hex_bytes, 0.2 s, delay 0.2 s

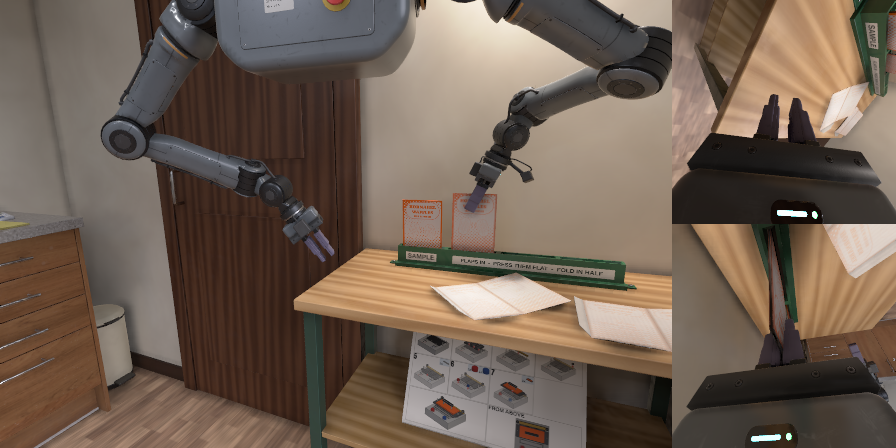R 367 179 1027, -38 91 18, -43 0 -90, 7. L -36 279 957, 58 82 0, 82 -58 -1, 18. Base. Camera 1164, -1 21 98, 100 3 0

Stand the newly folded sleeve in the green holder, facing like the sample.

82B80385C800800800FF3800800800800800800CFE800800800
